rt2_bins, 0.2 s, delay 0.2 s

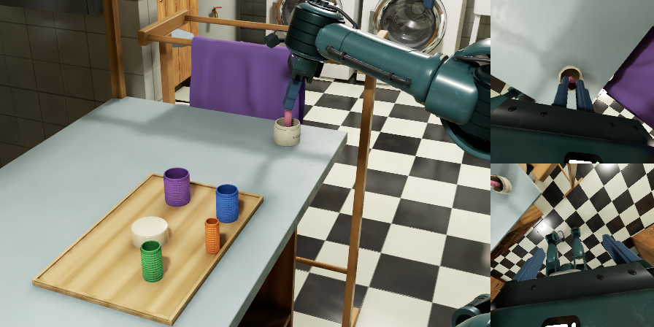R 386 -157 326, 0 0 -100, 0 -100 0, 110. L 583 106 97, 17 21 -96, 76 -65 -1, 15. Base. Camera -340 1045 633, 67 -58 -47, -66 -75 0

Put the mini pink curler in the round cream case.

0 128 128 128 128 128 128 0 128 128 118 128 128 128 242 128 128 128
